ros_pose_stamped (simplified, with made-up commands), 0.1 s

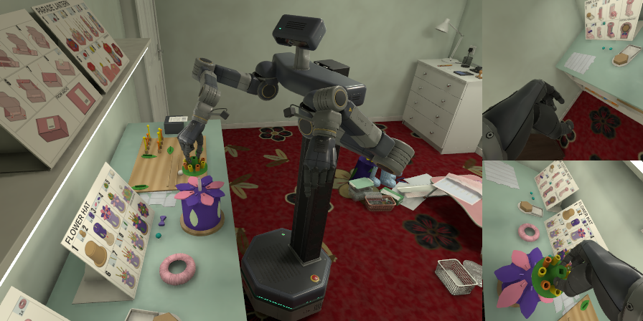R 518 89 1114, 0 0 -100, 88 47 0, 13, tips 15 28 124, 15 66 125, 7 45 63, -10 43 56, -22 41 51. L 302 520 1218, 0 0 -100, -64 -77 0, 26, tips 15 -18 125, 15 -75 126, 6 -44 74, -10 -40 66, -22 -39 60. Base. Camera 736 1095 1730, -32 -79 -53, -93 38 0
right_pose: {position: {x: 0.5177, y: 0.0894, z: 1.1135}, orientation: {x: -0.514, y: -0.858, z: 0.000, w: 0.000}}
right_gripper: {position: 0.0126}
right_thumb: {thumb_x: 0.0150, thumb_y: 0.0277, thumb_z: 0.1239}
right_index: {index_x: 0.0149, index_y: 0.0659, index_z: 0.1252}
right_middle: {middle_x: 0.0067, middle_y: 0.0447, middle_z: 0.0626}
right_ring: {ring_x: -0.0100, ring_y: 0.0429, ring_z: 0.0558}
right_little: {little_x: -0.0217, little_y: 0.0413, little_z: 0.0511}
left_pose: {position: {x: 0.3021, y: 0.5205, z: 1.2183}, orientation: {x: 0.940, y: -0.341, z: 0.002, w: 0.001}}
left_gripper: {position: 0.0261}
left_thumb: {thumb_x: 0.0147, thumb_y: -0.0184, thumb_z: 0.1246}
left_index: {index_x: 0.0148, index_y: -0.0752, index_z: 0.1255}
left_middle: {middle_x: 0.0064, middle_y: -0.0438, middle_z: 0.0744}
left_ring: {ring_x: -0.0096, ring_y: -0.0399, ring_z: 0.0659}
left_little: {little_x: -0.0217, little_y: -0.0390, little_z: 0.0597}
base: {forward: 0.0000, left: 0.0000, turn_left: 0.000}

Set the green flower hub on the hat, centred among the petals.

right_pose: {position: {x: 0.5091, y: 0.1106, z: 1.1028}, orientation: {x: -0.513, y: -0.859, z: 0.001, w: -0.001}}
right_gripper: {position: 0.0000}
right_thumb: {thumb_x: 0.0160, thumb_y: 0.0374, thumb_z: 0.1217}
right_index: {index_x: 0.0163, index_y: 0.0561, index_z: 0.1229}
right_middle: {middle_x: 0.0067, middle_y: 0.0448, middle_z: 0.0626}
right_ring: {ring_x: -0.0102, ring_y: 0.0432, ring_z: 0.0556}
right_little: {little_x: -0.0213, little_y: 0.0413, little_z: 0.0511}
left_pose: {position: {x: 0.3020, y: 0.5202, z: 1.2184}, orientation: {x: 0.940, y: -0.341, z: 0.003, w: 0.001}}
left_gripper: {position: 0.0265}
left_thumb: {thumb_x: 0.0148, thumb_y: -0.0180, thumb_z: 0.1245}
left_index: {index_x: 0.0147, index_y: -0.0751, index_z: 0.1255}
left_middle: {middle_x: 0.0064, middle_y: -0.0438, middle_z: 0.0738}
left_ring: {ring_x: -0.0096, ring_y: -0.0399, ring_z: 0.0656}
left_little: {little_x: -0.0215, little_y: -0.0390, little_z: 0.0597}
